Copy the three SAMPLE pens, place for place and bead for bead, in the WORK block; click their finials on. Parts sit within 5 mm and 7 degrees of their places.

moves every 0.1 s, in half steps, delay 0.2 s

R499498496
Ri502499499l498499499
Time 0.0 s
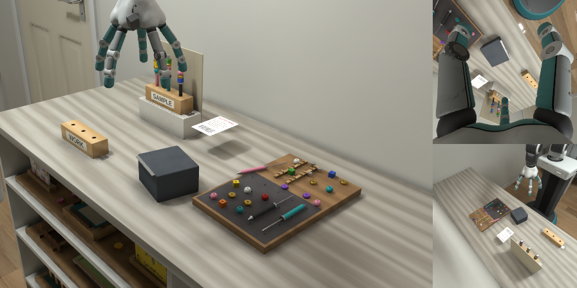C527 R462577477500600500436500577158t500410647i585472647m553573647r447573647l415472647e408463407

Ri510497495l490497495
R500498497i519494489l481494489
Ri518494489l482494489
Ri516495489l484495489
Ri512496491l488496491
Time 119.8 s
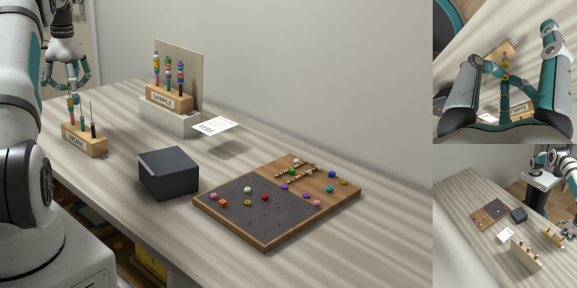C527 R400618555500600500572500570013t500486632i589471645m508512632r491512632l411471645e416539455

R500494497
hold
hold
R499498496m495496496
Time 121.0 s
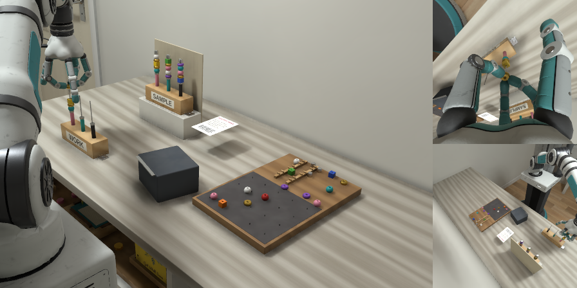C527 R400616554500600500572500570013t500486632i589471645m508512632r491512632l411471645e416537454

R499498496
hold
hold
R500500500
R501504504t500505496r504496497
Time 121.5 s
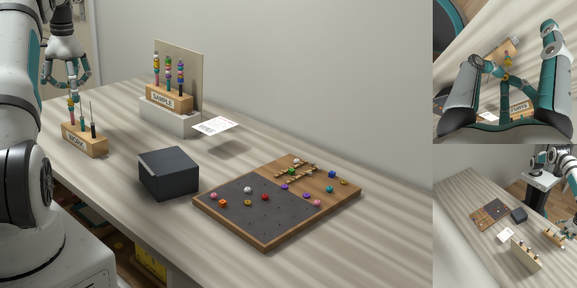C527 R400616554500600500572500570013t500486632i589471645m508512632r491512632l411471645e416537454

R501506504
R500506503
R500506503
R498508501m496496496
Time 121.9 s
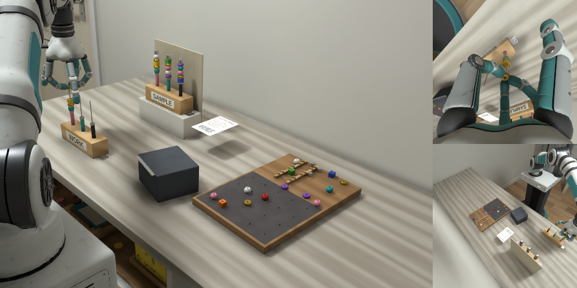C527 R400618555500600500572500570013t500486632i589471645m508512632r491512632l411471645e416539455

R500498497
Rm497495496r504496496
hold
hold
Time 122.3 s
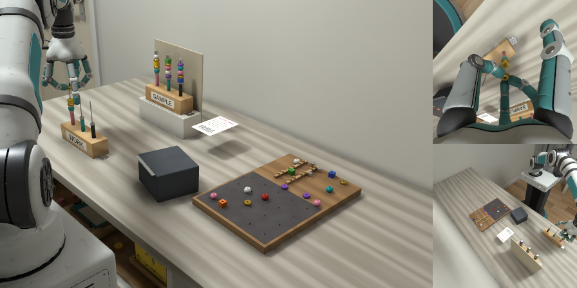C527 R400618556500600500572500570013t500486632i589471645m508512632r491512632l411471645e416539455

hold
hold
R500492497
R500486497m496495495r504495496
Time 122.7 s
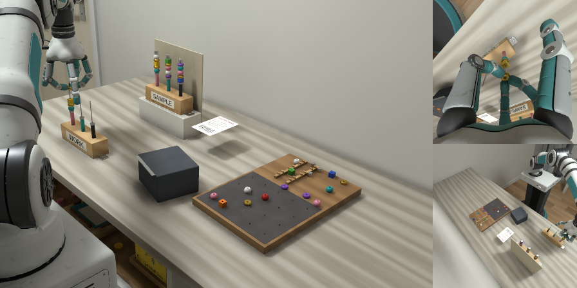C527 R400618556500600500572500570013t500486632i589471645m508512632r492512632l411471645e416539455

R503486490
R505490486
Rt500506496
hold
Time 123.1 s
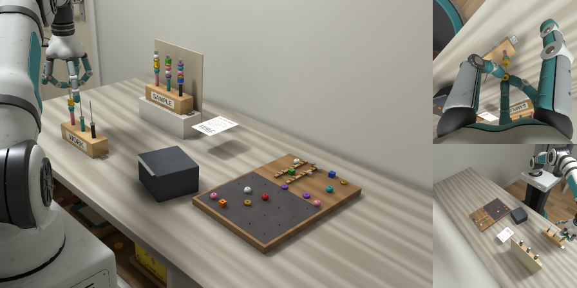C527 R401616554500600500572500570013t500486632i589471645m508512632r492512632l411471645e417537454

hold
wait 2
R499502498
R498504501
R498506504
